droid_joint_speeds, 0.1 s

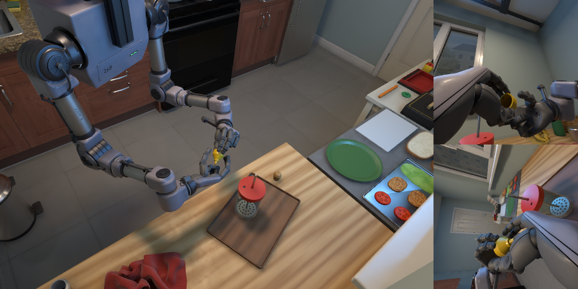R joints 7 -1 101 81 -74 49, 481 -13 245, -25 93 26, 84 34 -43, 54, tips 15 13 124, 24 82 125, 5 82 126, -11 40 64, -27 37 57. L joints -1 -2 106 99 -57 -57, 475 1 249, 25 -93 -27, -49 12 -87, 29, tips 14 -26 124, 22 -69 125, 5 -70 125, -12 -43 56, -28 -40 51. Torso joints 553. Base. Camera 756 -592 998, -30 61 -74, 86 50 7

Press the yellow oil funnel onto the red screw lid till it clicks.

[0.00, 0.00, 0.00, 0.00, 0.00, 0.00, 0.43, 0.000, 0.000, 0.000, 0.000, 0.000, 0.000, 0.000, 0.000, 0.000, 0.001, -0.002, 0.013, 0.000, 0.000, 0.000, 0.00, 0.00, 0.00, 0.00, 0.00, 0.00, 0.86, 0.000, 0.000, 0.000, 0.000, 0.000, 0.000, 0.000, 0.000, 0.000, 0.000, 0.000, 0.000, 0.000, 0.000, 0.000, 0.000, 0.000, 0.000, 0.00]
